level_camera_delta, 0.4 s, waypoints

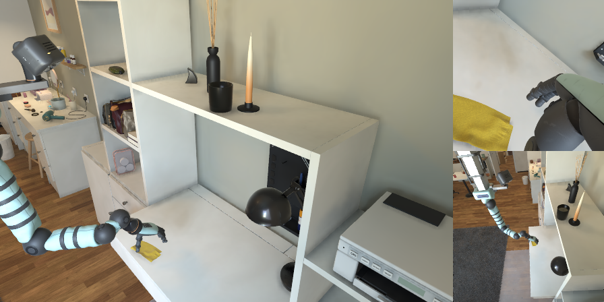R -337 961 1007, 0 100 0, 72 0 69, 96, tips 15 -12 123, 26 105 124, 5 106 125, -15 100 123, -39 97 106. Base. Camera 1056, 0 45 89, 100 0 0

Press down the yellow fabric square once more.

R481474501500503500500t500500500i501501500m500501500r500506498l499505498 B500500500
